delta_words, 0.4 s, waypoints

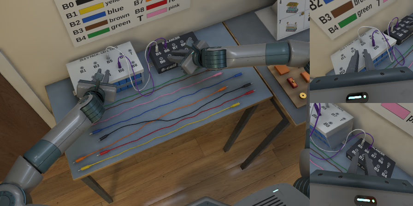R 49 1008 720, -53 66 52, 60 -13 79, 19. L -221 957 608, -1 54 84, 99 15 -8, 19. Base. Camera 1101, -2 89 45, 100 3 0

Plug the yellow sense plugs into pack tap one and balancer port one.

R right 78 down 1 near 57 tipnear 6 ccw 15 tipright 26 L left 24 down 3 near 102 tipnear 25 cw 14 tipleft 15 B500500500
